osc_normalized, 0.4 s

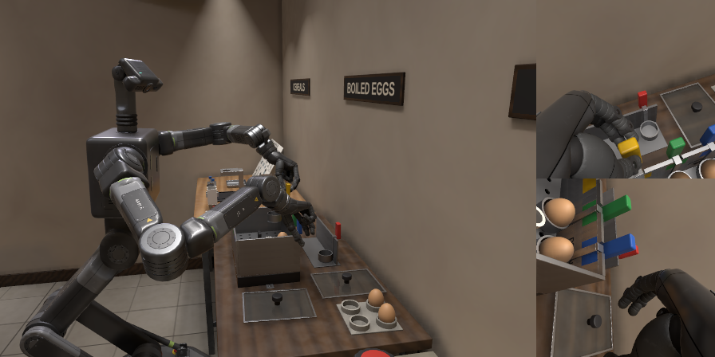R 535 -263 932, 42 -17 -89, 55 83 10, 52, tips 15 13 125, 24 80 125, 6 80 126, -10 40 66, -22 39 59. L 534 -9 1011, -6 -47 -88, -100 -1 7, 9, tips 15 -34 125, 24 -59 125, 7 -58 126, -10 -43 56, -22 -42 51. Base. Camera 289 -1274 1368, 13 96 -24, 99 -14 -2

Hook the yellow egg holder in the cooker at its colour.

[0.339, -0.396, -0.218, 0.007, -0.004, -0.399, -0.07, 0.000, 0.000, 0.000, 0.000, 0.000, 0.000, 0.000, 0.000, 0.000, 0.000, 0.000, 0.000, 0.000, 0.000, 0.000, -0.005, -0.022, -0.134, 0.000, 0.000, 0.000, 1.00, 0.000, 0.000, 0.000, 0.000, 0.000, 0.000, 0.000, 0.000, 0.000, 0.000, 0.000, 0.000, 0.000, 0.000, 0.000, 0.000, 0.000, 0.000]
